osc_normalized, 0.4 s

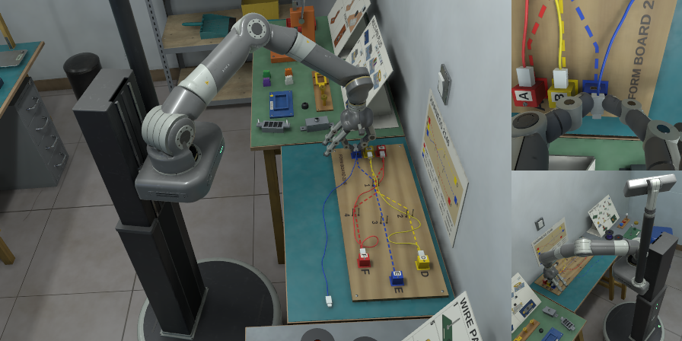R 560 405 864, 0 0 -100, -98 -19 0, 9, tips 0 -16 175, 30 109 169, 0 16 177, -30 109 169. Base. Camera 622 -1048 2130, -22 70 -68, 97 20 -11

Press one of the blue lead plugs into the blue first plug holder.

[0.042, -0.154, 0.080, 0.000, 0.000, 0.000, 1.00, 0.000, 0.000, 0.000, 0.000, -0.036, 0.018, 0.000, 0.000, 0.000, 0.000, -0.044, 0.024, 0.000, 0.000, 0.000]
